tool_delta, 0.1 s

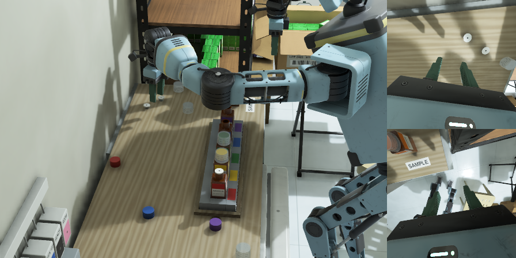R 281 921 1918, 1 100 0, 11 0 99, 56. L -134 1002 1728, -6 100 1, 41 1 91, 45. Base. Camera 1102, 0 55 83, 100 1 0

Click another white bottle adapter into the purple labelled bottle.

R500500500 L542521518500503496500 B500500500
